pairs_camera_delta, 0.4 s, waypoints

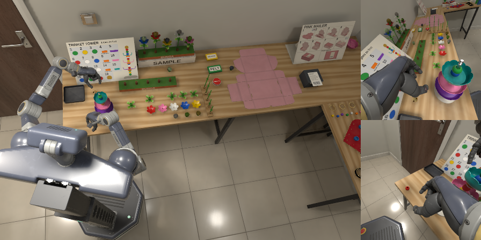R -531 36 1617, -39 59 71, -62 -74 27, 25, tips 15 18 125, 15 73 126, 7 43 74, -10 40 66, -21 39 59. L -510 -215 1640, 17 69 70, -81 50 -30, 23, tips 15 -20 124, 15 -73 125, 6 -44 74, -10 -40 66, -21 -39 59. Base. Camera 1685, 8 -40 -91

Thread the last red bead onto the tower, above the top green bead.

R: position x=-109 y=-1 z=+91 rotation rx=-0.5 ry=-1.5 rz=-0.7 grip=-1 thumb thumb_x=+0 thumb_y=+1 thumb_z=+0 index index_x=+0 index_y=+1 index_z=+0 middle middle_x=+0 middle_y=+0 middle_z=+0 ring ring_x=+0 ring_y=+0 ring_z=+1 little little_x=+0 little_y=+0 little_z=+1 | L: position x=+0 y=+0 z=+0 grip=+1 thumb thumb_x=+0 thumb_y=+1 thumb_z=+0 index index_x=+0 index_y=+1 index_z=+0 middle middle_x=+0 middle_y=+0 middle_z=-1 ring ring_x=+0 ring_y=+0 ring_z=+0 little little_x=+0 little_y=+0 little_z=+0
